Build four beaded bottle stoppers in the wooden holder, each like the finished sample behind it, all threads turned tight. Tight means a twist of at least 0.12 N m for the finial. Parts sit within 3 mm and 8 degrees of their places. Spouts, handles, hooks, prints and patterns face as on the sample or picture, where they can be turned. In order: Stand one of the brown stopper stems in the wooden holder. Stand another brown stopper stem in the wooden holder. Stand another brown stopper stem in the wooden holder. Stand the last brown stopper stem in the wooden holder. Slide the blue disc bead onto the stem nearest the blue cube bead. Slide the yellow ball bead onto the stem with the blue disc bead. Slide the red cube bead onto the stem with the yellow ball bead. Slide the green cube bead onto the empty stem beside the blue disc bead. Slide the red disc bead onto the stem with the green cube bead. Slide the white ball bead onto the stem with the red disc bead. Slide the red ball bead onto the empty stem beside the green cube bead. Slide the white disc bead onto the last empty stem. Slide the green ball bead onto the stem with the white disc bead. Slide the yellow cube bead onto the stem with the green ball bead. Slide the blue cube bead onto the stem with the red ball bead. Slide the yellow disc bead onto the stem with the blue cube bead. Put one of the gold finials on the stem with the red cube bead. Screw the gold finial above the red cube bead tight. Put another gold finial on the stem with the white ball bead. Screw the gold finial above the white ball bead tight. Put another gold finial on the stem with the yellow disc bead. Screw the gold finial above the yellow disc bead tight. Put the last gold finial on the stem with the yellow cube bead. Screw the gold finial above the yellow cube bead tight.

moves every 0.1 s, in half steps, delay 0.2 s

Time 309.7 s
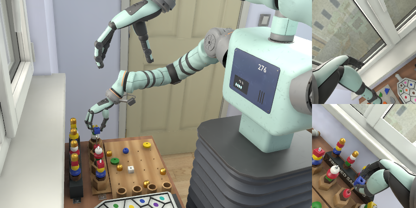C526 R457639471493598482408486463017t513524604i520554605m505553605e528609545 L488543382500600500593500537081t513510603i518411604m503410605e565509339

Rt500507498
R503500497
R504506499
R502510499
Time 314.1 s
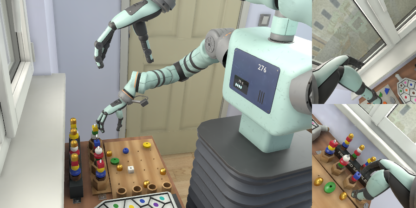C526 R471643478495599487409490461046t513510605i520568605m505569606e539607552 L488543382500600500593500537081t513510603i518411604m503410605e565509339

R572560534510500497500
R574556535509498495500
R577540536509498495500
R572520534508498498500
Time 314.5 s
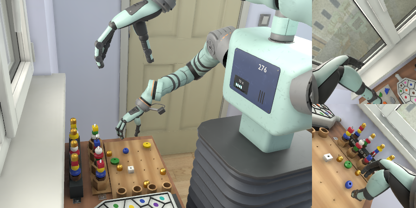C526 R487655487497600494409495459046t513510605i520568605m505569606e555607557 L488543382500600500593500537081t513510603i518411604m503410605e565509339

R553506525506498498500
R531500514
R514498506501500498500
hold
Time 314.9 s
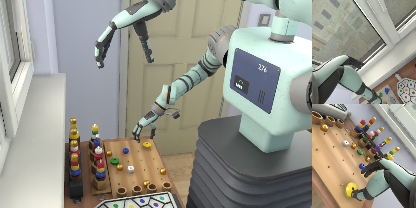C526 R502661494499600499409499458046t513510605i520568605m505569606e569602562 L488543382500600500593500537081t513510603i518411604m503410605e564509339

R502496499502500499500
hold
hold
R502510499t500502500i500499500m500499500
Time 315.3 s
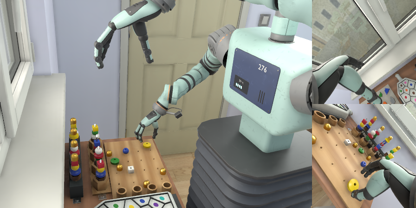C526 R503661495500600500409501458046t513510605i520568605m505569606e569602562 L488543382500600500593500537081t513510603i518411604m503410605e564509339

R502522499
R502526499
R502526499
R502520499
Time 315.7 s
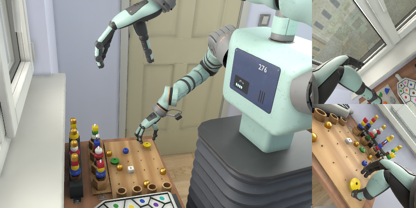C526 R503664495500600500409501458045t513511605i520568605m505568606e570603561 L488543382500600500593500537081t513510603i518411604m503410605e565509339

R502512499
R502504499
hold
hold
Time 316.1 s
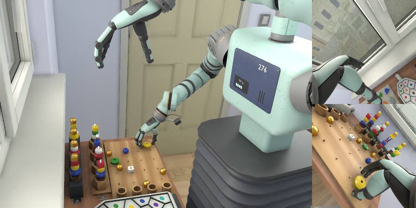C526 R503669495500600500409500458044t513511605i520568605m505568606e570605559 L488543382500600500593500537081t513510603i518411604m503410605e564509339

Rt500503500i500497500m500497500
Rt500505500i500491500m500494500
Ri500495500
Rt500504500i500495500m500494500
Rt499504500i500496500m500495500
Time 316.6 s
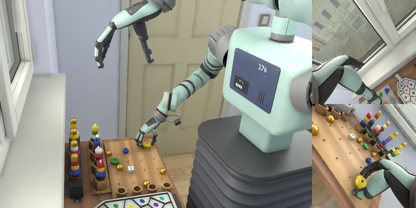C526 R503669495500600500409501458036t513514605i520563605m505564606e570605559 L488543382500600500593500537081t513510603i518411604m503410605e565509339

Rt499504500
Rt499500500i500501500m500499500
Rt501504499i500499500m500497499
Rt501509498i499497499m500496498
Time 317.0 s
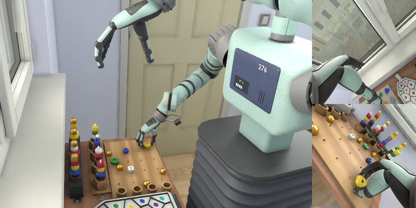C526 R503669495500600500409501458029t512517605i520559605m505559606e570605559 L488543382500600500593500537081t513510603i518411604m503410605e564509339

Rt501511498i499495499m500494498
R499496498
R490484493t501511498i500495499m500493498
R477468486
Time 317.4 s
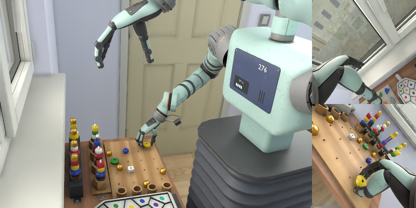C526 R503669495500600500409501458027t513519604i520558605m505559605e570605559 L488543382500600500593500537081t513510603i518411604m503410605e564509339

R458446477
R442430471
R436424466
R436422464
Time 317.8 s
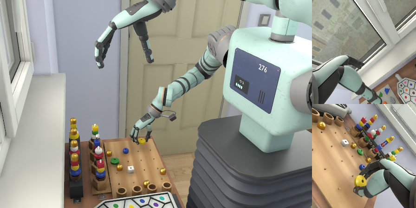C526 R494659490500600500409501458027t513519604i520558605m505558605e560606558 L488543382500600500593500537081t513510603i518411604m503410605e564509339

R434426465
R429432462
R422450460
R419468454
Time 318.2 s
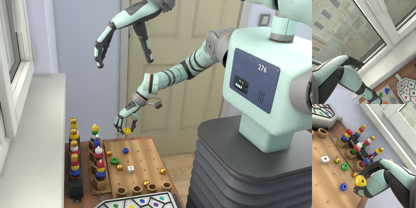C526 R481645483501600501409501458027t513519604i520558605m505558605e545606555 L488543382500600500593500537081t513510603i518411604m503410605e565509339

R419482456
R429492462
R451496472
R473496485
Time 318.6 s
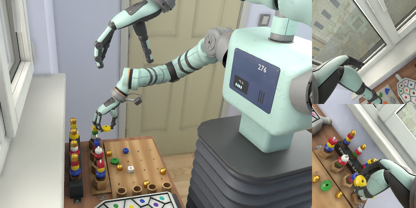C526 R462640474501600501409501458027t513519604i520558605m505558605e527607545 L488543382500600500593500537081t513510603i518411604m503410605e565509339

R490498493
hold
hold
hold
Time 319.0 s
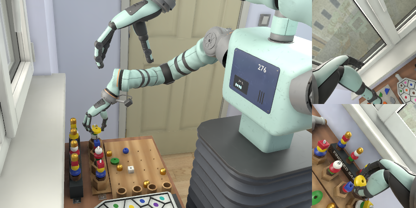C526 R456640471501600500409501458027t513519604i520558605m505558605e521607540 L488543382500600500593500537081t513510603i518411604m503410605e565509339

R502502501
R502506501
R502510499
R504514499
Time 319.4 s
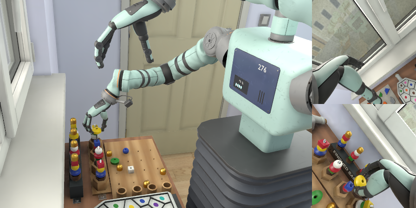C526 R456641471500600501409501458027t513519604i520558605m505558605e521608540 L488543382500600500593500537081t513510603i518411604m503410605e565509339

R504516499
R502516499
R502520499
R502522501
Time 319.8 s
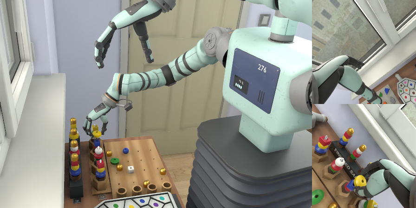C526 R457644471500600500409501458027t513519604i520558605m505558605e522609539 L488543382500600500593500537081t513510603i518411604m503410605e565509339

R504514499
R502506499
R502500499
hold
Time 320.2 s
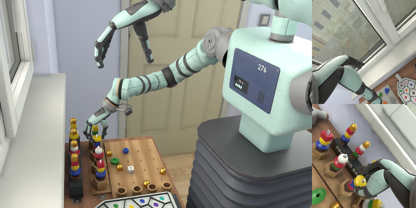C526 R457649471500600500409501458027t513519604i520558605m505558605e524610539 L488543382500600500593500537081t513510603i518411604m503410605e565509339

hold
Rt500508499i499497500m500496499
Rt500503500i500499500m500498500
Rt500499500i500501500m500501500
Rt500499500i500501500m500501500
Rt500498500i500502500m500502500
Rt500498500i500503500m500503500
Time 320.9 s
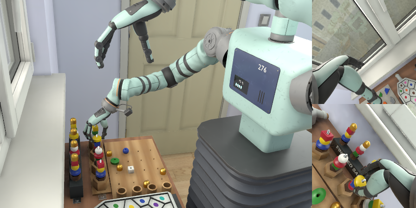C526 R457649471500600500409500458030t513517605i520559605m505560606e524610539 L488543382500600500593500537081t513510603i518411604m503410605e565509339

Rt500494500i500506500m500506500
Ri500506500m500507500
Ri500505500
hold
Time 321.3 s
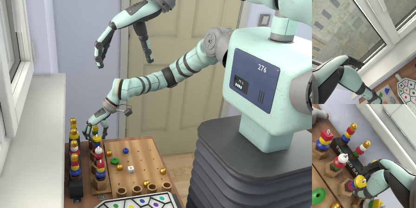C526 R457649471500600500409501458040t513513605i520564605m505565606e524611539 L488543382500600500593500537081t513510603i518411604m503410605e565509339

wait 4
R502494499
R502482499
R504472499
R512474492
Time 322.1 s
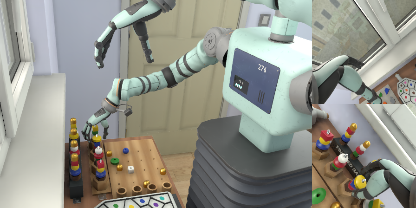C526 R457649471500600500409501458044t513511605i520567605m505568606e524610539 L488543382500600500593500537081t513510603i518411604m503410605e565509339

R526480482
R549488467500502500500
R570496453500504500500
R582502444500504500500
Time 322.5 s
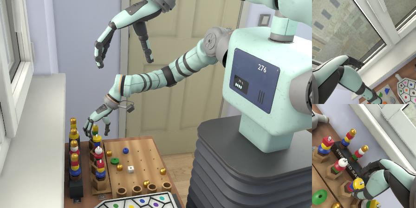C526 R460644468500600501409500458044t513511605i520567605m505568606e524611538 L488543382500600500593500537081t513510603i518411604m503410605e565509339

R587510440500504500500
R583530441500504500500
R576550447500504500500
R575560450499504498500
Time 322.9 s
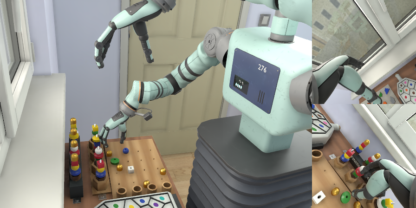C526 R476645458500600500408500461044t513511605i520567605m505568606e528618533 L488543382500600500593500537081t513510603i518411604m503410605e565509339

R573558450499504498500
R573544450
R572526453500502500500
R554510464e527518470
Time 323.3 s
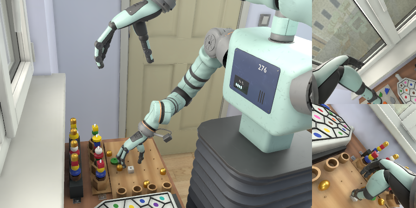C526 R495659445501600500407501464044t513511605i520567605m505568606e542629522 L488543382500600500593500537081t513510603i518411604m503410605e565509339

R533500478500502500500e514508482
R514498492
hold
R501498502
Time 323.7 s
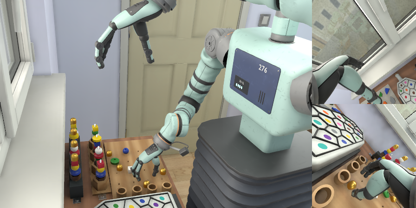C526 R504662438500600500406500465044t513511605i520567605m505568606e546631517 L488543381500600500593500537081t513510603i518411604m503410605e565509339

hold
hold
hold
R502510499t500506500i500495500m500494500
R502522501t500506499i499498500m500497499
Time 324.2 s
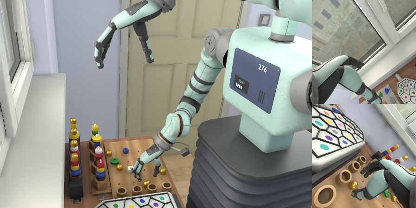C526 R505662438500600500406501466044t513511605i520567605m505568606e546631517 L488543382500600500593500537081t513510603i518411604m503410605e565509339

R502526501t500503500i500498500
R501526502t500502500i500499500m500499500
R500520500t500505500i500497500m500497500
R502512499t500501500i500499500m500500501
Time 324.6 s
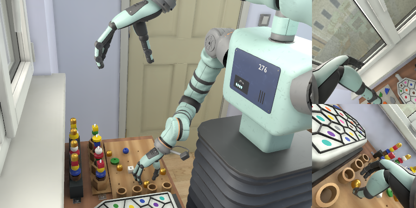C526 R505666438500600501406501466036t513516604i520564605m505564605e546631518 L488543382500600500593500537081t513510603i518411604m503410605e565509339

R502504499t500505499i500497499m500498499
R502500501t499498500i500499500m500499500
Rm500499500
hold
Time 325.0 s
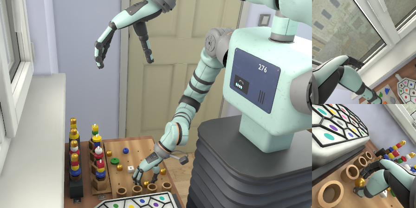C526 R505670438500600500406501466032t513518604i520562605m505563605e546631518 L488543382500600500593500537081t513510603i518411604m503410605e565509339

Rt500502500i500498500m500498500
Rt500505500i500495500m500495500
Rm500495500
Rt500504500i500495500m500495500
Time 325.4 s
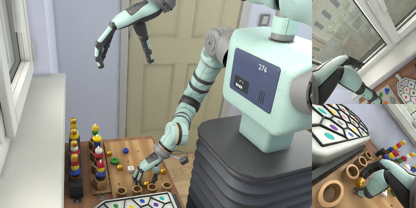C526 R505670438500600500406501466030t513518604i520560605m505561605e546631518 L488543382500600500593500537081t513510603i518411604m503410605e565509339

Rt500504500i500495500m500495500
Rt500504500m500496500
Rt500502500i500499500m500499500
Rt501509497i499496498m500496498
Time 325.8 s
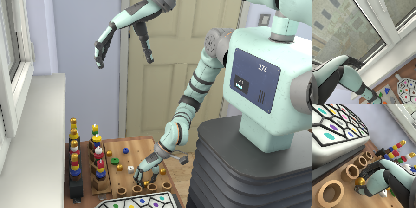C526 R505670438500600500406501466019t513523605i520554605m505555605e546631518 L488543382500600500593500537081t513510603i518411604m503410605e565509339

Rt501516495i499493498m500493497
Rt502518493i499491497m500492496
R498496501t501518494i498490497m500491496
R487484499i498490497
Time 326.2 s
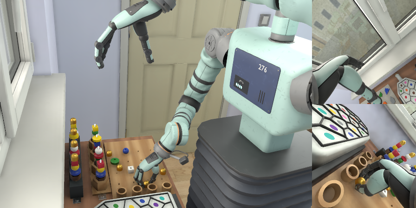C526 R505670438500600500406501466015t513526604i520554605m505554605e546631518 L488543382500600500593500537081t513510603i518411604m503410605e565509339

R472468497
R453448497e463494486
R437432497500496500500e448490484
R430426495500488500500t502516495m499491497e438482486
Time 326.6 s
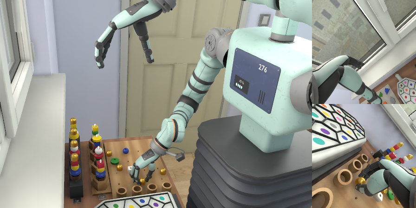C526 R500665437501600500406501466015t513526604i520553605m506554605e544631517 L488543382500600500593500537081t513510603i518411604m503410605e565509339

R428426495500478500500e426470496
R424428497501460502500
R424434495501442502500t502515495i499492497m500493497
R426448496500426500500t501514496i499493498
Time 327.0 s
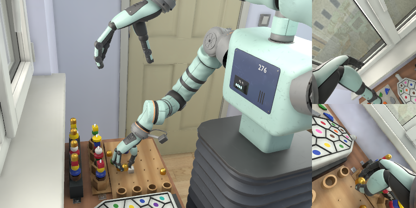C526 R484650436501600501412501453014t513526604i520553605m505553605e530626515 L488543381500600500593500537081t513510603i518411604m503410605e565509339

R431464497499414498500t501513496m500494497e421424522
R451480497498408499500t501512496e442440508
R475492499498406501500i498494498e459456493
R490496501498406501500t501511497m500494498e465468479
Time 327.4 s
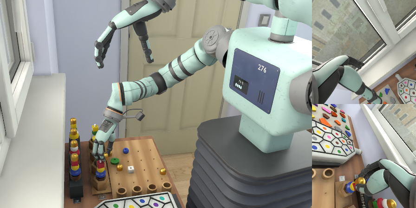C526 R467640435501600501461501408015t513526604i521553605m505553605e508608520 L488543382500600500593500537081t513510603i518411604m503410605e565509339

R500496500498406499500t501512496e465474464
R504498499499406498500t501514496i499492498
R504498499500408500500m500493497
R502496499500412500500
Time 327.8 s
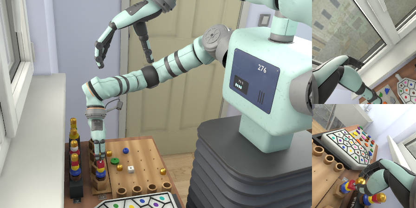C526 R466640435500600501523501403015t513526604i520553605m505553605e502603516 L488543382500600500593500537081t513510603i518411604m503410605e565509339

R504496499500420500500
R504496499500440500500t500512496i499493497m500494497
R502496501500464500500t500511497i499494498m500495498
R502496501500484500500t500510497
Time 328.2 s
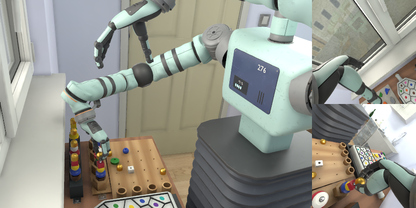C526 R466640435500600500579500438015t513526604i520553605m505553605e494595500 L488543382500600500593500537081t513510603i518411604m503410605e565509339

Rt501511497
Rm500494498
hold
hold
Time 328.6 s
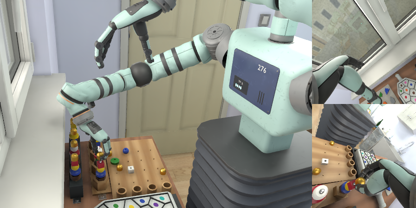C526 R466640435501600500583499444015t513526604i521553605m505553605e494594498 L488543382500600500593500537081t513510603i518411604m503410605e565509339

R504502501
R507508502
R507512502
R504512501
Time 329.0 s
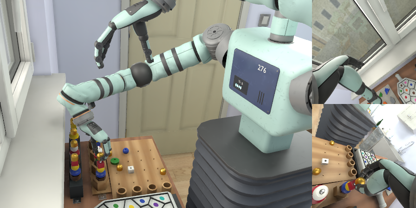C526 R466641435501600500583500444015t513526604i521553605m505553605e494595498 L488543382500600500593500537081t513510603i518411604m503410605e565509339

R502510499
R502506499
hold
R502500501
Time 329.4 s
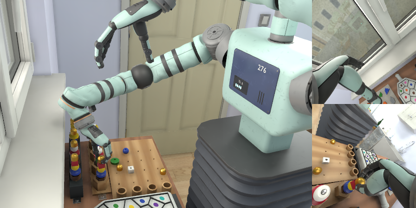C526 R466644435501600500583499444015t513525604i521553605m505553605e495596498 L488543382500600500593500537081t513510603i518411604m503410605e565509339

hold
hold
R500498500500514500500
R500498500501532502500
R502500501500550500500
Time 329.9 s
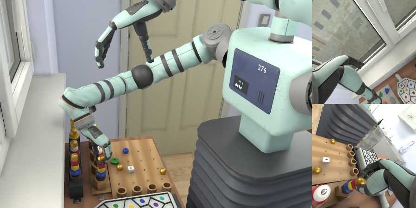C526 R466644435501600500582500443015t513525604i521553605m505553605e495596498 L488543382500600500593500537081t513510603i518411604m503410605e565509339

R502498501500566500500
R502500501500584500500e533532559
R502500501500598500500
R502498501500604500500e541532557
